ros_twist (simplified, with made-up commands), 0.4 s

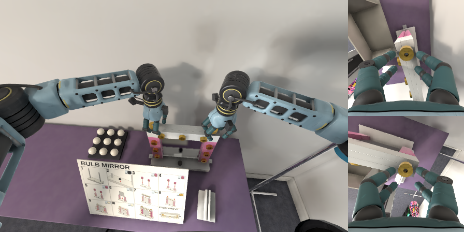R 418 -175 1065, -1 0 -100, 15 -99 0, 39, tips 18 -28 131, 19 27 131, -19 27 131, -19 -27 131. L 461 49 1065, 0 0 -100, 93 -36 0, 39, tips 18 28 131, 19 -28 131, -19 -27 131, -19 27 131. Base. Head -2 52. Camera 130 -4 1547, 61 -2 -79, -4 -100 0

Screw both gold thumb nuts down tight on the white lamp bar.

right_twist: {linear: {x: 0.026, y: -0.026, z: 0.000}, angular: {x: -0.01, y: 0.01, z: 2.21}}
right_gripper: {position: 0.039}
right_thumb: {thumb_x: 0.000, thumb_y: 0.000, thumb_z: 0.000}
right_index: {index_x: 0.000, index_y: 0.000, index_z: 0.000}
right_middle: {middle_x: 0.000, middle_y: 0.000, middle_z: 0.000}
right_ring: {ring_x: 0.000, ring_y: 0.000, ring_z: 0.000}
left_twist: {linear: {x: 0.037, y: 0.008, z: -0.001}, angular: {x: 0.00, y: 0.01, z: 2.20}}
left_gripper: {position: 0.039}
left_thumb: {thumb_x: 0.000, thumb_y: 0.000, thumb_z: 0.000}
left_index: {index_x: 0.000, index_y: 0.000, index_z: 0.000}
left_middle: {middle_x: 0.000, middle_y: 0.000, middle_z: 0.000}
left_ring: {ring_x: 0.000, ring_y: 0.000, ring_z: 0.000}
cmd_vel: {linear: {x: 0.000, y: 0.000}, angular: {z: 0.000}}
head: {pan: 0.00, tilt: 0.00}
